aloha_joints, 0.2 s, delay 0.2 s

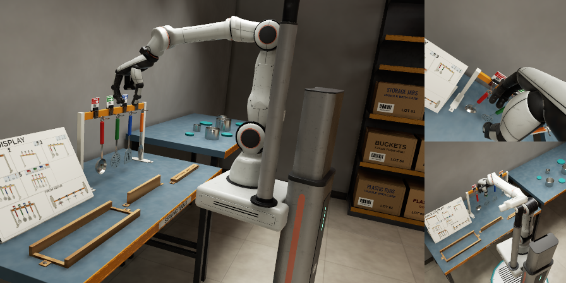R joints -8 -8 109 -14 48 -10, 588 96 389, 1 1 -100, 99 11 1, 45, tips 21 34 176, 33 100 178, 9 100 178, -14 57 94, -31 55 84. Torso joints 502. Base. Camera -397 1226 595, 44 -87 -23, -87 -47 10
[-0.143, -0.143, 1.904, -0.242, 0.845, -0.169, 0.33, 0.021, 0.034, 0.176, 0.033, 0.100, 0.178, 0.009, 0.100, 0.178, -0.014, 0.057, 0.094, -0.031, 0.055, 0.084, 0.502, 0.000, 0.000, 0.000]

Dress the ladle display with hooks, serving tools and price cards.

[-0.140, -0.332, 2.125, -0.234, 0.825, -0.168, 0.33, 0.021, 0.033, 0.177, 0.033, 0.099, 0.178, 0.009, 0.099, 0.178, -0.014, 0.057, 0.094, -0.030, 0.055, 0.084, 0.502, 0.000, 0.000, 0.000]
